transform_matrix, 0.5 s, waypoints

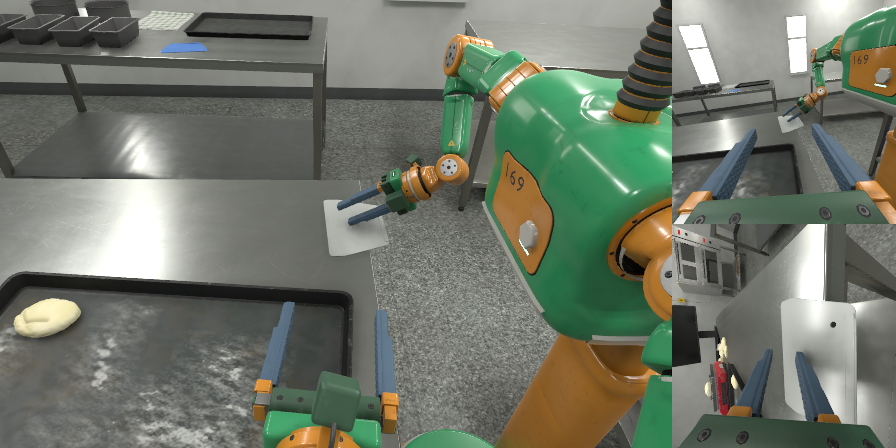R 291 -329 32, 81 -17 -56, -55 11 -83, 33. L 343 111 230, -11 -98 -15, -99 11 -2, 80. Camera 362 374 560, -5 -78 -62, -100 4 3
right matrix: -0.202 -0.553 0.809 0.291 -0.979 0.107 -0.171 -0.329 0.008 -0.826 -0.563 0.032; gripper: 0.033
left matrix: -0.032 -0.993 -0.111 0.343 -0.146 0.114 -0.983 0.111 0.989 -0.016 -0.149 0.230; gripper: 0.080

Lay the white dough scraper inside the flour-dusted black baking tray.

right matrix: -0.203 -0.552 0.809 0.287 -0.979 0.109 -0.171 -0.328 0.007 -0.827 -0.562 0.039; gripper: 0.034
left matrix: -0.033 -0.993 -0.110 0.343 -0.147 0.114 -0.983 0.110 0.989 -0.017 -0.150 0.230
